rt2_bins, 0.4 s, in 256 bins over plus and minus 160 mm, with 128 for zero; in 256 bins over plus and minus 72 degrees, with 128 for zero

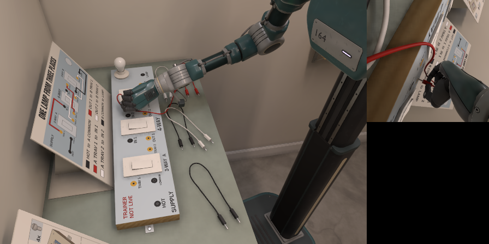R 490 -414 66, 65 -66 -38, 71 70 -1, 0, tips 16 36 106, 18 55 109, 6 45 63, -10 43 56, -22 42 51. Base. Camera 609 394 787, -28 -63 -72, -92 39 1

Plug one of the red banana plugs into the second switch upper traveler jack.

0 126 128 126 128 128 128 255 128 128 128 128 128 128 128 128 128 128 128 128 128 128 128 128 128 128
